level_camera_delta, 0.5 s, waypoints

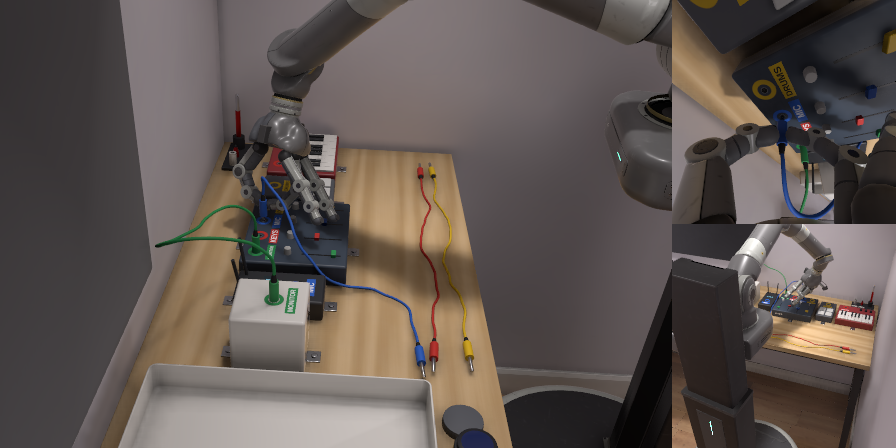R -105 688 1142, -18 92 -34, 87 -2 -50, 7, tips 0 -18 158, 30 126 155, 0 12 161, -30 126 156. Base. Camera 1564, 2 54 84, 100 -4 0

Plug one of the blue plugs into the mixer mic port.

R496496494514497481519t500493500i500499500m500512499r500499501 B500500500
